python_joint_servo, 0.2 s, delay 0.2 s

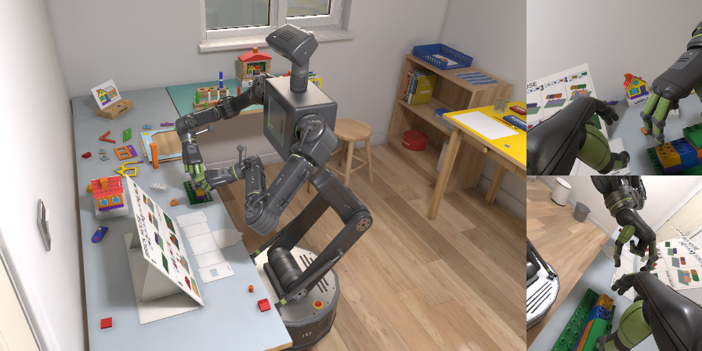R joints 24 50 -34 112 89 -72 -53, 367 -160 85, 1 12 -99, 2 99 12, 80, tips 15 -1 124, 24 94 125, 7 94 125, -10 40 66, -21 39 59. L joints 50 21 -100 127 -22 -94 110, 373 -42 115, 45 -36 -82, -89 -9 -45, 54, tips 15 -12 124, 23 -81 126, 7 -81 125, -10 -40 66, -21 -39 59. Torso joints 395. Base. Camera 674 1317 1109, -31 -77 -56, -93 35 3
right.servo_j([0.423, 0.874, -0.588, 1.952, 1.560, -1.253, -0.926])
right.gripper.move(0.080)
right.move_thumb(0.015, -0.001, 0.124)
right.move_index(0.024, 0.094, 0.125)
right.move_middle(0.007, 0.094, 0.125)
right.move_ring(-0.010, 0.040, 0.066)
right.move_little(-0.021, 0.039, 0.059)
left.servo_j([0.871, 0.374, -1.748, 2.222, -0.389, -1.647, 1.923])
left.gripper.move(0.054)
left.move_thumb(0.015, -0.012, 0.124)
left.move_index(0.023, -0.081, 0.126)
left.move_middle(0.007, -0.081, 0.125)
left.move_ring(-0.010, -0.040, 0.066)
left.move_little(-0.021, -0.039, 0.059)
torso.move(0.395)
base.move(0.000, 0.000, 0.000)

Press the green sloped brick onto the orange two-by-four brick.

right.servo_j([0.398, 0.864, -0.598, 1.923, 1.552, -1.233, -0.965])
right.gripper.move(0.078)
right.move_thumb(0.015, 0.001, 0.125)
right.move_ring(-0.010, 0.040, 0.065)
left.servo_j([0.872, 0.373, -1.746, 2.219, -0.386, -1.645, 1.923])
left.move_thumb(0.016, -0.012, 0.124)
left.move_index(0.023, -0.082, 0.125)
left.move_middle(0.007, -0.082, 0.125)
